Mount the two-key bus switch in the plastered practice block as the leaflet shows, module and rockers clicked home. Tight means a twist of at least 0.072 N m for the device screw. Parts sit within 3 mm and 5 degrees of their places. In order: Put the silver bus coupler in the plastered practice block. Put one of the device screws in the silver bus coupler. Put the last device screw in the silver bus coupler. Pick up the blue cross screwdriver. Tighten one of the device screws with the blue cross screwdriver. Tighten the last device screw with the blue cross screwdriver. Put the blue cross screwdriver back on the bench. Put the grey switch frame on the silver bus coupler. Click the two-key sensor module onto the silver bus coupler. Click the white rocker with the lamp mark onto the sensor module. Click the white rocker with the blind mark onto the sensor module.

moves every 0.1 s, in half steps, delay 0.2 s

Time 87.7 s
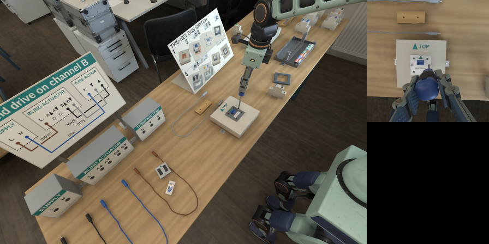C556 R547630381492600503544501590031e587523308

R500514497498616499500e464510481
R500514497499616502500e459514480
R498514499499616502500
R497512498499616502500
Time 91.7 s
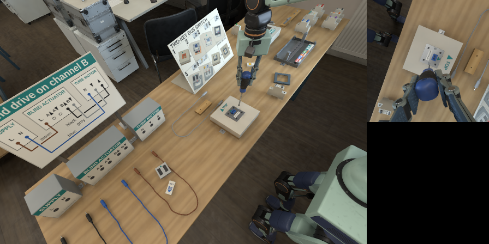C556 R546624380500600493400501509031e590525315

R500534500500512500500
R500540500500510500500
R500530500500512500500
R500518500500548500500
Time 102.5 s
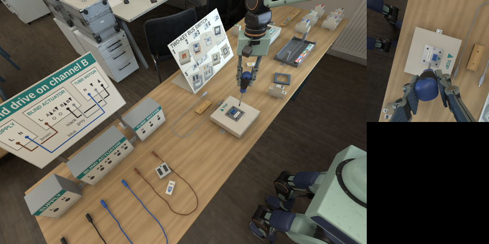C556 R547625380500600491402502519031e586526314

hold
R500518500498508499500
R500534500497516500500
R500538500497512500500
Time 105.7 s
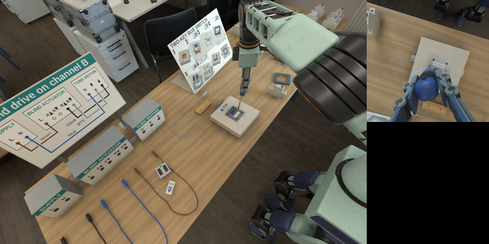C556 R547630380510600500487502401031e549546295

R500490500500384500500
R500490500500386500500e557452499
R502490501500386500500e557458505
R499490502500386500500e561460510
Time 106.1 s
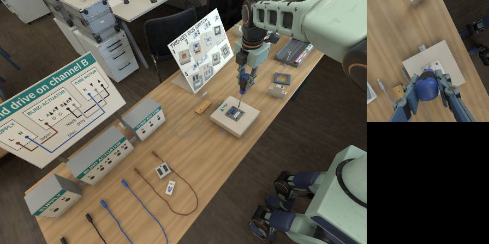C556 R547628380506599508566502425031e560536293

R500488500500388500500e560466517
R500490500499386502500e555472521
R500494500499386502500
R497496500500384500500
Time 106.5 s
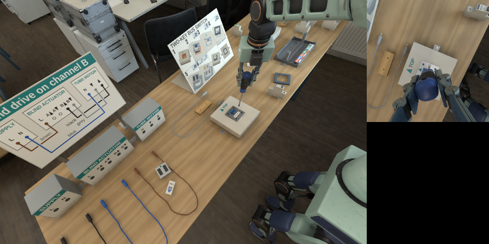C556 R547625381498599510600502501031e573527295

R497498500500384500500
R500498500500386500500
R500500500500386500500
R498500499500384500500e506504525
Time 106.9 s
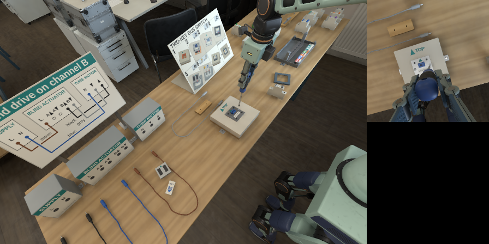C556 R547625381491600505563502578031e582523301

R498500499500384500500
R498500499500386500500
R501500498500384500500
R500500500499384502500
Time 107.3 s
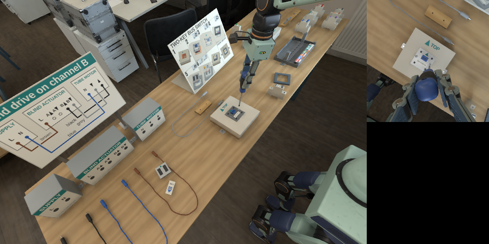C556 R546625381491600497481502598031e585524307

R500500500499386502500e497510520
R501500498502384501500
R500500497502396501500
R500498500500434500500
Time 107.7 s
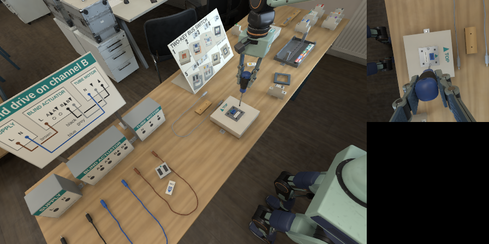C556 R547625381497599490412502548031e585526312

hold
R500502500500496500500
hold
hold
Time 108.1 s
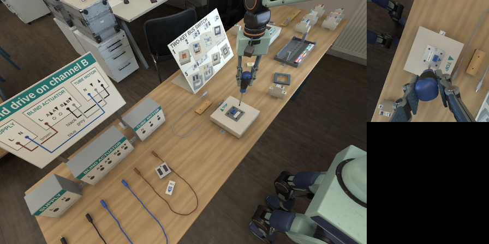C556 R547624380501600490400502509031e585526314

R500516500499508502500
R498534499499514502500
R500540500500512500500
R500532500500512500500
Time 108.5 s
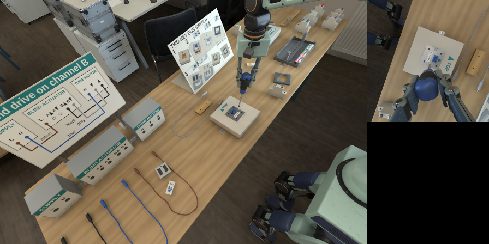C556 R547626380500600490401501511031e585527314

R500518500500548500500
R500514500500592500500e490498487
R498514499498614499500
R498514499498616499500
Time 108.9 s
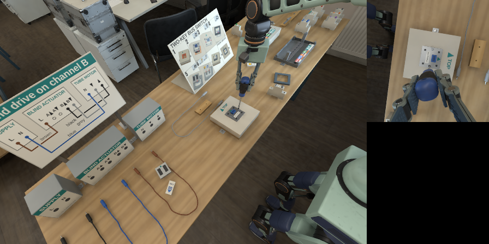C556 R547631380497599490408501540031e584527315

R498514499498614499500
R499514502498614499500
R497514500498616499500e484500472
R500514500498618499500e478500470
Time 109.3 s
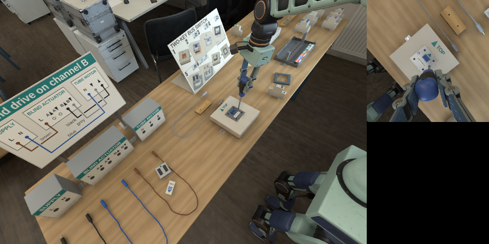C556 R547631381490599496471501596031e583526310

R500514500498616499500e478502470
R500514500498614499500e474506472
R498514499498614499500e465510470
R500514497500618500500e457514471
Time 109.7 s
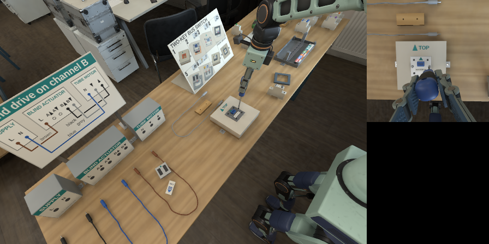C556 R547631381490599505555501583031e580525304

R500514497500618500500e450520470
R498514499500608500500
R498514499500570500500
R497514500500526500500
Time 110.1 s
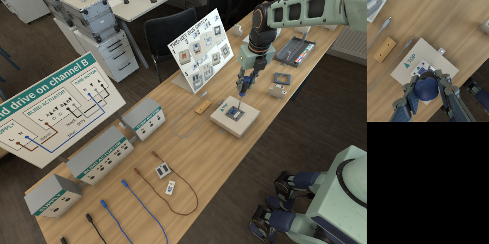C556 R547631381497599510599502513031e572527297

hold
hold
R498498499500498500500
R498480499500494500500
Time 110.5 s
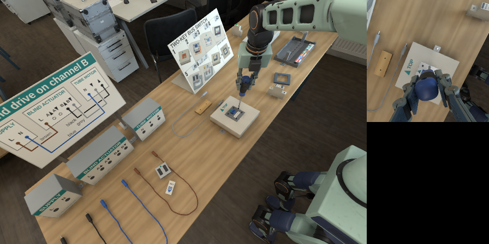C556 R547631381500599511600501493031e568530295

R499454502500492500500
R501440508500488497500
R504458531502468491500
R508480557505442484500
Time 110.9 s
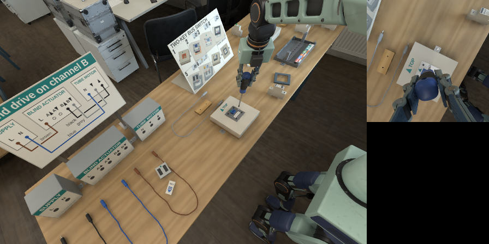C556 R547627381499599511600501497031e571528294

R510496574505424478500e481522546
R511498583504414475500e479526552
R511500583504412473500
R512498584502412471500
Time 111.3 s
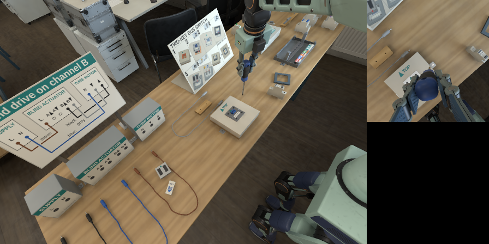C556 R548621392506599514593489536031e569530301

R512498584499412469500
R510498584496414466500
R510498584495412465500
R511498583492414465500e495538555
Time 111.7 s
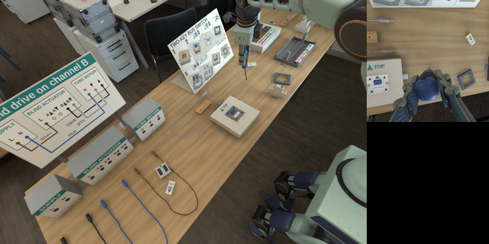C556 R550620410516596522547473584031e567536313

R511496586489414463500
R510500584488418460500
R511506586487418459500
R512520578486422460500
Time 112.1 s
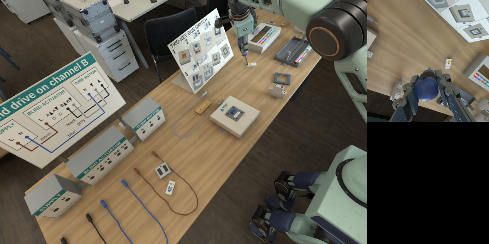C556 R552620429525592529478476595031e565545327

R508560555490446471500
R505598529495470483500
R500602510499488494500
R500592500e480526502
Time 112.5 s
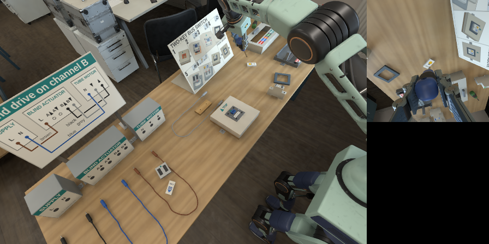C556 R554629446533587536428499569031e565557340

R500576497e482524501
R498568496
R487554487
R479544475
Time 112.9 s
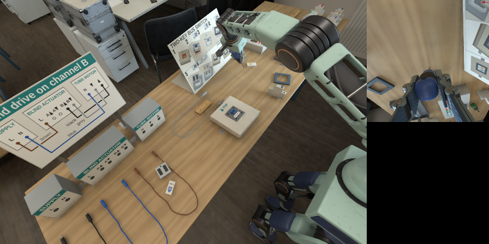C556 R554648446533587537426500567031e561564341

R474544469
R474548472
R479550475
R482550478
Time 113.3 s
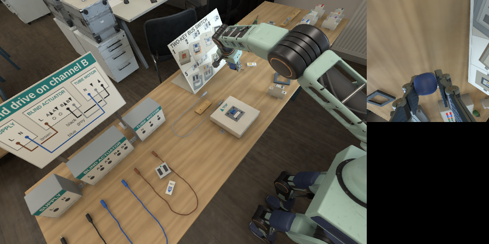C556 R549658441534586538425499567031e557567339

R485546483
R489540488
R492536491
R493536492
